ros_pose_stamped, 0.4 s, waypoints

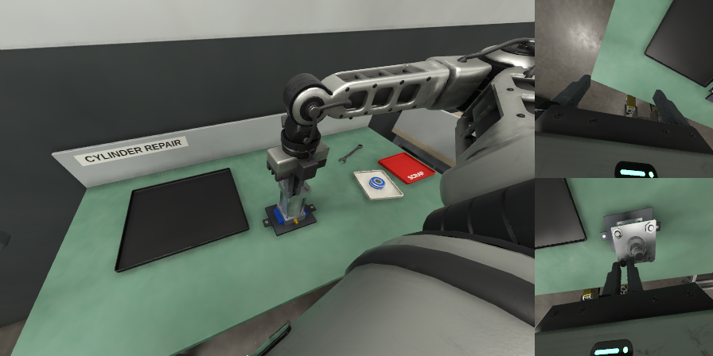R 307 -243 159, 0 0 -100, -15 -99 0, 12. L 394 257 253, 0 0 -100, 0 -100 0, 110. Base. Head -33 45. Camera 108 -44 475, 59 -39 -71, -54 -84 0
right_pose: {position: {x: 0.3065, y: -0.2434, z: 0.1595}, orientation: {x: 0.997, y: -0.075, z: -0.002, w: 0.000}}
right_gripper: {position: 0.0119}
left_pose: {position: {x: 0.3945, y: 0.2567, z: 0.2531}, orientation: {x: 1.000, y: 0.000, z: 0.000, w: 0.000}}
left_gripper: {position: 0.1100}
base: {forward: 0.0000, left: 0.0000, turn_left: 0.000}
head: {pan: -0.575, tilt: 0.784}

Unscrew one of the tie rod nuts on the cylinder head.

right_pose: {position: {x: 0.3085, y: -0.2430, z: 0.1596}, orientation: {x: 0.992, y: -0.129, z: -0.002, w: -0.002}}
right_gripper: {position: 0.0269}
left_pose: {position: {x: 0.3949, y: 0.2568, z: 0.2528}, orientation: {x: 1.000, y: 0.000, z: 0.000, w: 0.000}}
head: {pan: -0.573, tilt: 0.784}
